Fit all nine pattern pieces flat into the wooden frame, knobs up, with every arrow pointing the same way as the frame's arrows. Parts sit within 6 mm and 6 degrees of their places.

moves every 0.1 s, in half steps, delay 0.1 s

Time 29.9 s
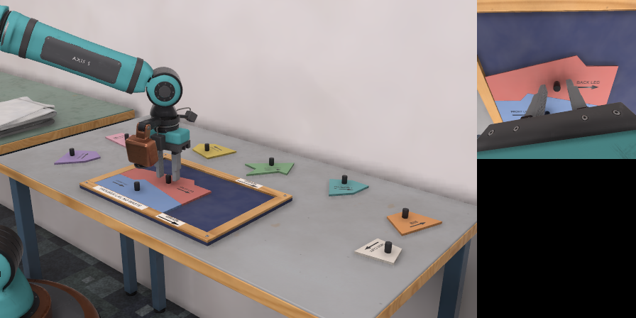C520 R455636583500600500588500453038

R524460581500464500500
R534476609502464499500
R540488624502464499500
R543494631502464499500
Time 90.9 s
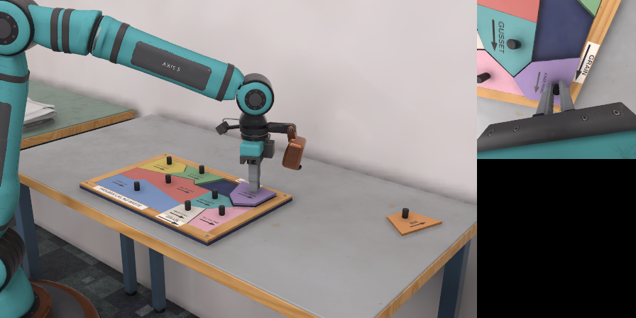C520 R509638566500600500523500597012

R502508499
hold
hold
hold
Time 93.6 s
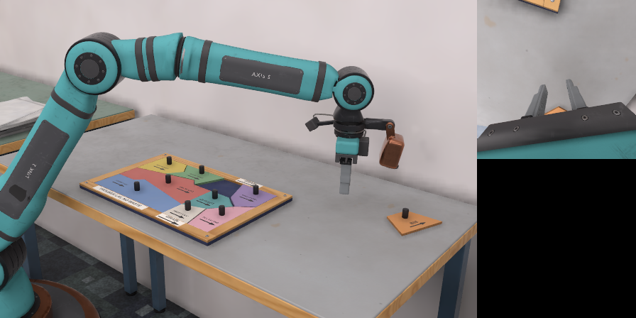C520 R563630548500600500523500597037

R624510456
R613516460
R596518466
R566512475
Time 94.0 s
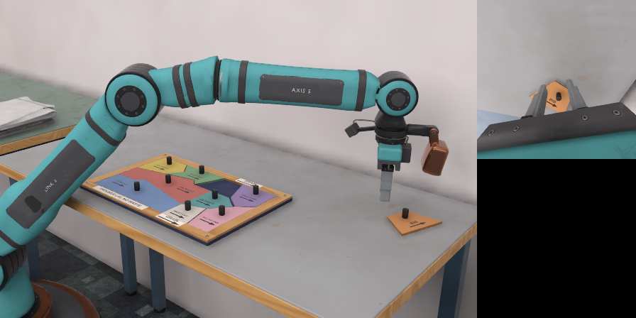C520 R584632541500600500523500597037

R537506486
R501498502500500500500
hold
hold
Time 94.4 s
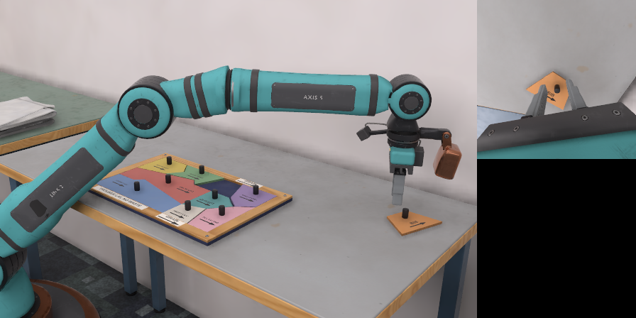C520 R587632540500600500523500597037

hold
hold
R502498499498500488500
R506496498495498476500
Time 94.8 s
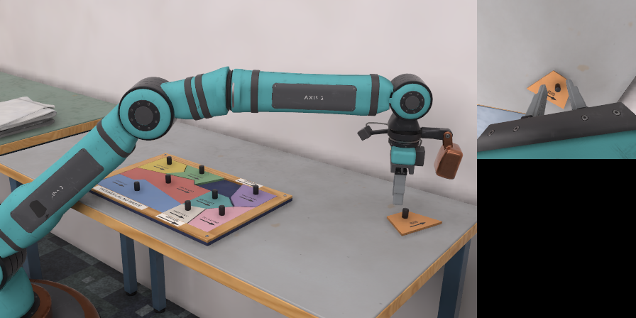C520 R588632540500600500523500597037

R509490495491496465500
R512486491492494460500
R515492490492494460500
R520498490492494462500
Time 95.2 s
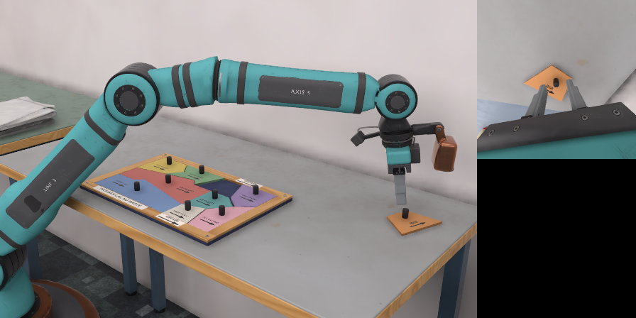C520 R590632539518598497520500598037

R516500492494494472500
R511504494496494484500
R507504495498494494500
R503502497499496498500
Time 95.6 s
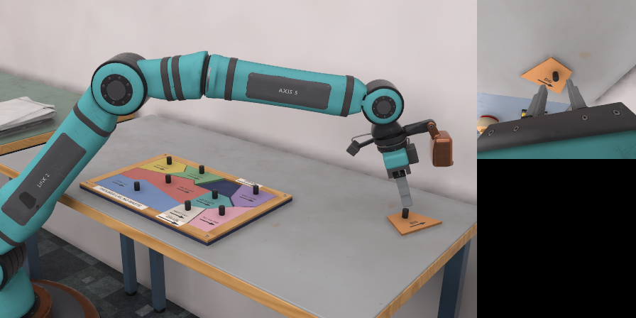C520 R593633538532595495517500599037

hold
hold
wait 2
R497508499
R496518500
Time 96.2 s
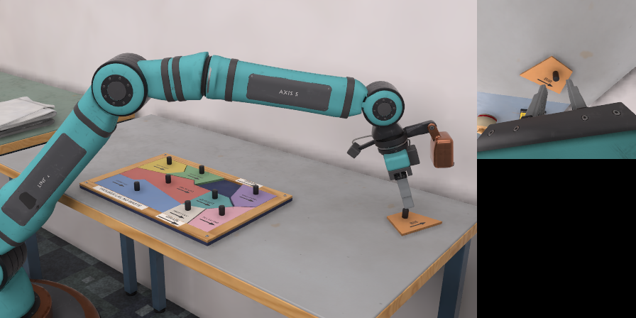C520 R593633538532595495516500599037

R496532500
R496538501
R498534501
R498522501
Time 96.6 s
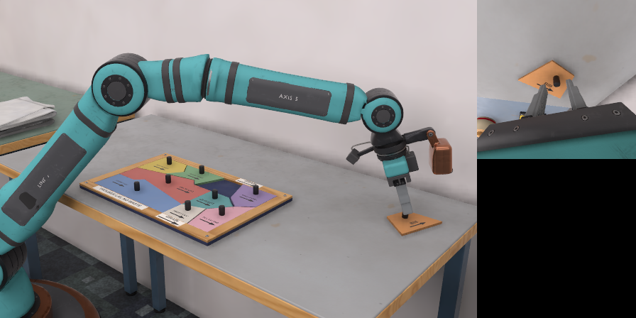C520 R593638538532595495516500599037

hold
hold
hold
R497496499500500500462
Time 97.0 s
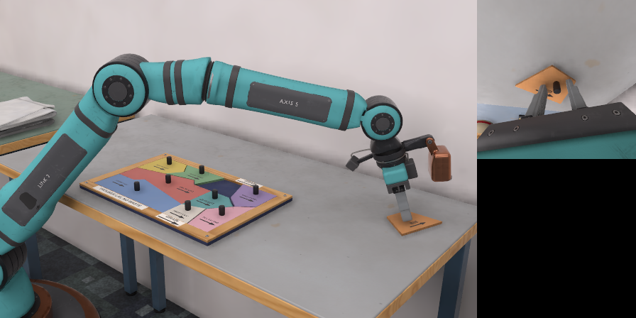C520 R593641538532595495516500599037

hold
hold
hold
hold
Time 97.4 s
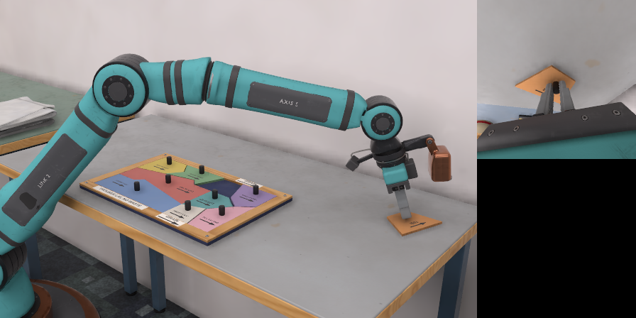C520 R593641538532595495516500599012

hold
R497484499
R496470500
R488444502500506500500
R474426510500512500500
R444426523500522500500
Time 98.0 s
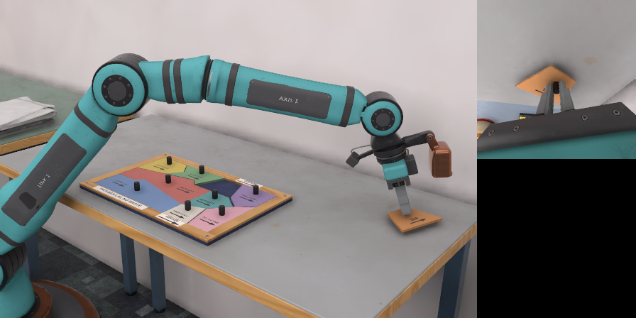C520 R593638538532595495516500599012

R415438534499532498500
R390460543499538498500
R376480551500542500500
R371492555500544500500
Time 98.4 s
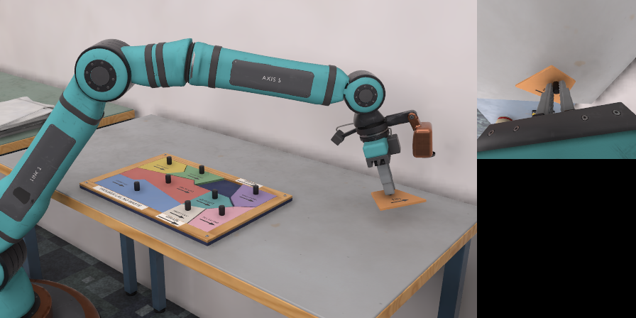C520 R582628542531594490531500595012

R367496554501544502500
R365496557501544502500
R365496555501544502500
R365498557500544500500
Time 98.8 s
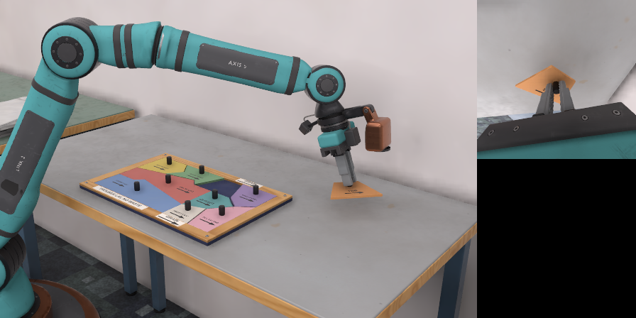C520 R561627551528594482554500584012

R367498554500542500500
R365498555500542500500
R365496555501544502500
R365496557501544502500
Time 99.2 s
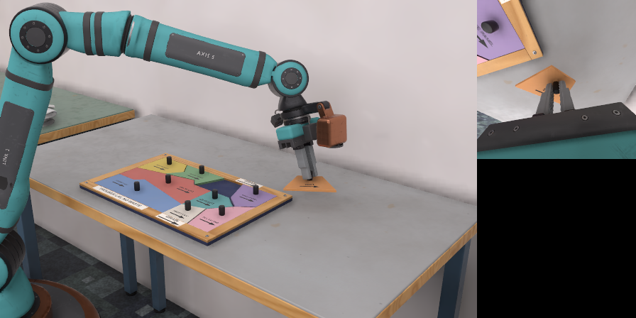C520 R539627560523594476573499569012

R365496557501544502500
R365498557501544502500
R365500557501544502500
R369512555501544502500
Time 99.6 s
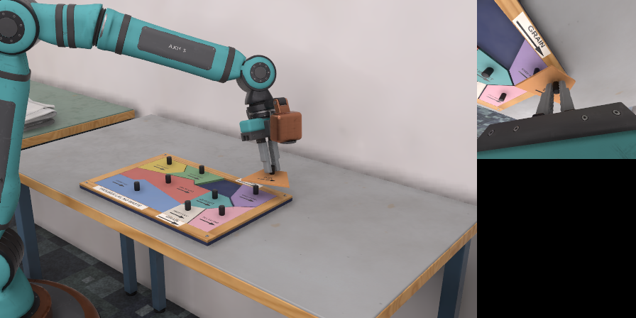C520 R517627570516594472588499548012

R375526553501542502500
R398540542501536502500
R426544530501528502500
R458534518500518500500
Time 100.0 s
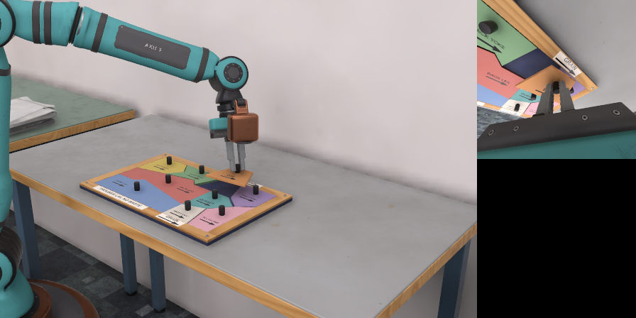C520 R497631578509594468597500526012

R479522508
R493508503
hold
hold
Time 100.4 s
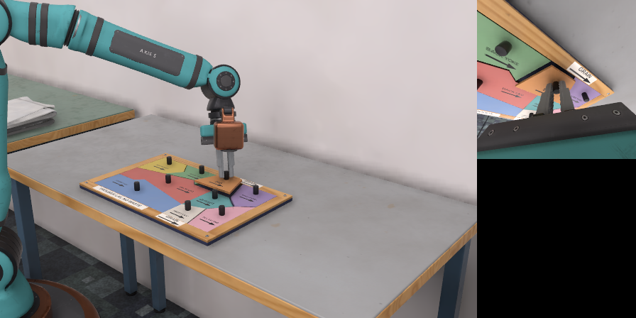C520 R492636580506594468598500519012

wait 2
R498500501
R498504501
R498508501
R497510499
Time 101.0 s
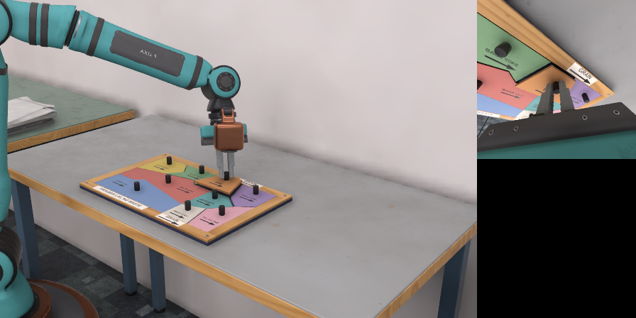C520 R492636581506594468598500519012

R497510499
R497510499
hold
hold
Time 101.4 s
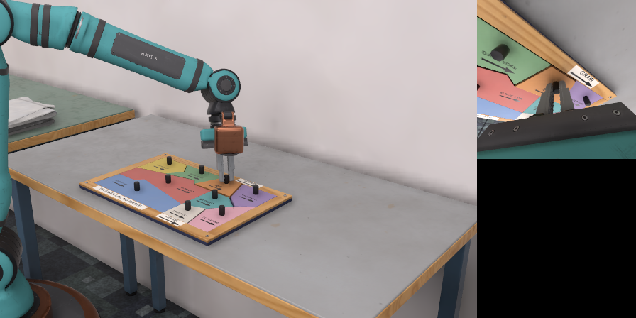C520 R492639580506594468598500519012

hold
R497498499500500500525
hold
hold
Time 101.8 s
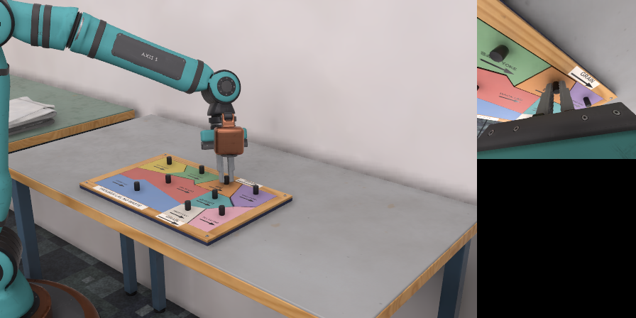C520 R492639581506595468598500519021

hold
R498496501
R498486501
R498472501
R497444499
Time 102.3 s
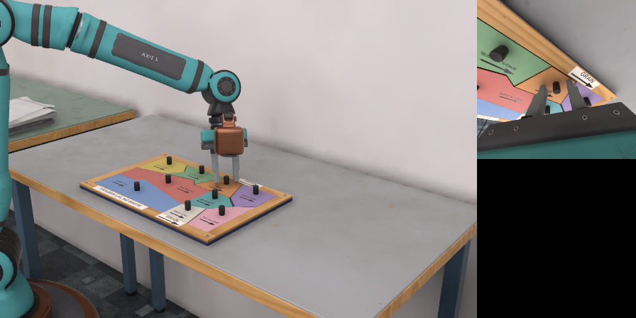C520 R492639581506594468598500519037

R497416499
R497390499
R497370499
R497362499
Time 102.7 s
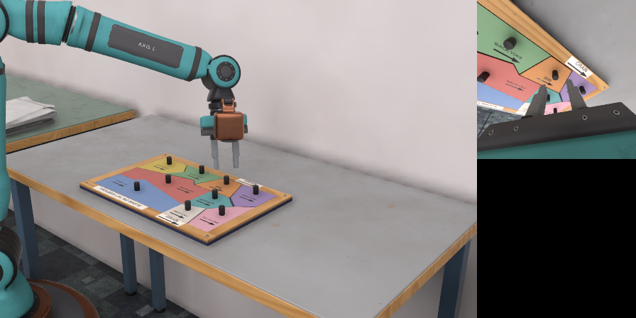C520 R492627581506594468598500519037

R497366499
R497394499
R497426499
R497458499
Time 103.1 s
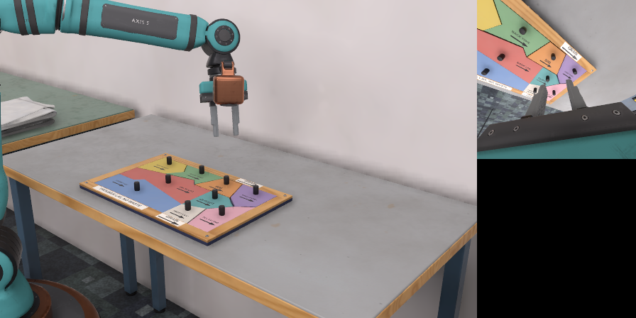C520 R492606581506595468598500519037

hold
hold
hold
hold
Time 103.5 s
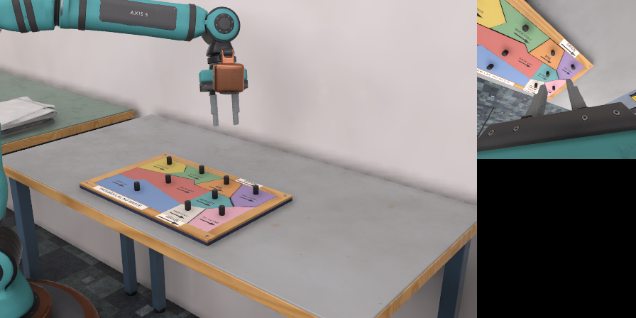C520 R492602580506595468598500519037

hold
hold
hold
hold
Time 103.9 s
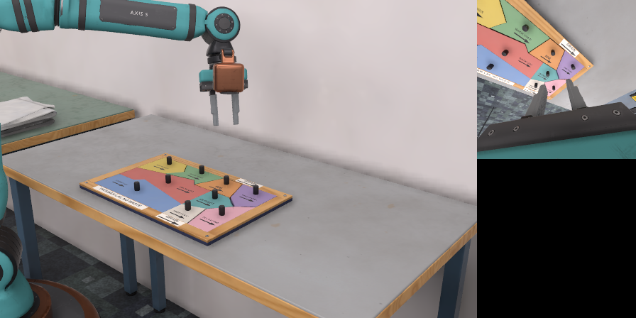C520 R492602580506594468598500519037

hold
hold
hold
hold
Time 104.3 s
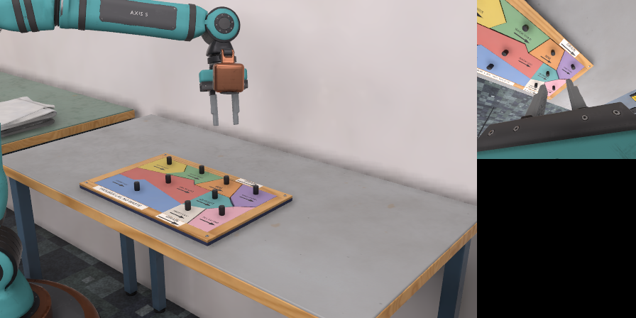C520 R492602580506594468598500519037

done
